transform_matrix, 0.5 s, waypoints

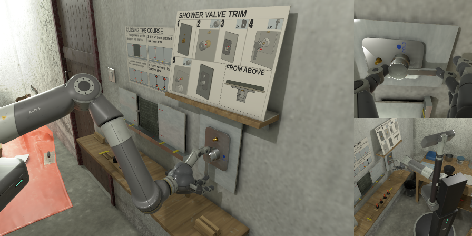R 763 280 238, 72 70 -1, -1 -1 -100, 100, tips 0 -64 176, 30 94 176, 0 60 178, -30 96 176. Base. Camera 666 -517 749, -2 93 -37, 100 2 0
matrix: 0.697 -0.005 0.717 0.763 -0.717 -0.014 0.697 0.280 0.006 -1.000 -0.013 0.238; gripper: 0.100; thumb: 0.000 -0.064 0.176; index: 0.030 0.094 0.176; middle: 0.000 0.060 0.178; ring: -0.030 0.096 0.176
base: 0.000 0.000 0.000

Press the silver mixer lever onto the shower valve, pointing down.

matrix: 0.693 -0.013 0.721 0.762 -0.721 -0.011 0.692 0.280 -0.001 -1.000 -0.017 0.237; gripper: 0.069; thumb: 0.000 -0.058 0.176; middle: 0.000 0.048 0.177
